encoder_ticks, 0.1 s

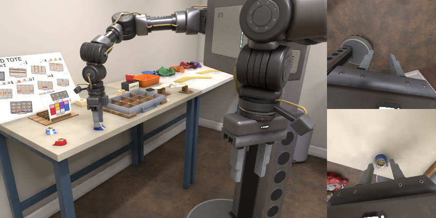R joints 88 21 -115 76 -65 4 -12, 587 -218 31, 0 -1 -100, -36 -93 1, 46. L joints 113 73 -119 133 -80 0 58, 350 434 152, 0 0 -100, 100 -1 0, 46. Torso joints 753. Base. Camera 646 765 425, -32 -89 -33, -94 33 1
3052,2282,739,2910,1310,2096,1908,46,3333,2873,689,3560,1137,2047,2707,46,753,0,0,2048

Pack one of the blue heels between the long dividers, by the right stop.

3038,2279,736,2898,1321,2090,1901,46,3334,2874,689,3560,1137,2047,2707,46,753,0,0,2048
